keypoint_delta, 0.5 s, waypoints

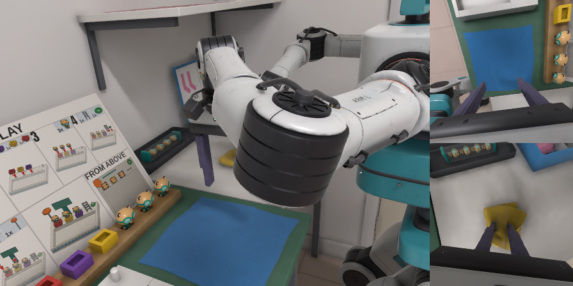R 56 432 874, -24 90 37, 84 0 55, 35. L 7 342 577, 4 100 7, -89 0 45, 90. Base. Camera 459, -3 40 92, 100 8 0

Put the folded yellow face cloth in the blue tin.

R499502500517502511486501490 L500500500500500500500500500 B500500500
